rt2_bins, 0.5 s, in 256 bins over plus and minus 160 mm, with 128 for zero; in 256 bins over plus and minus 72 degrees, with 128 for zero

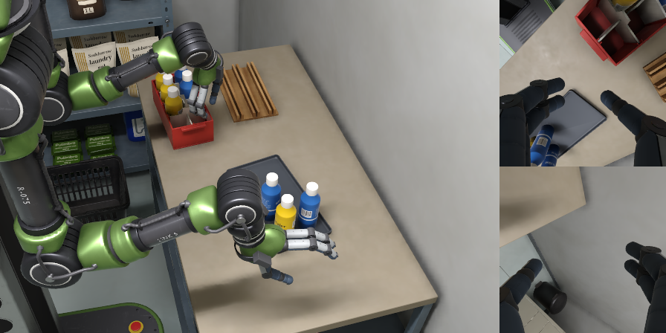R 524 -288 238, 78 -11 -62, 61 -9 78, 100, tips 0 -59 146, 12 58 147, -12 58 147. L 425 271 184, -4 0 -100, 65 76 -2, 42, tips 0 30 145, 12 -29 146, -12 -29 147. Base. Camera 249 -890 1153, 17 68 -71, 98 -22 3

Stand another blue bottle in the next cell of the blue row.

0 128 128 128 128 128 128 53 128 128 128 128 128 128 128 128 128 180 24 124 128 127 115 169 128 128 128 128 128 128 128 128 128 128 128 128
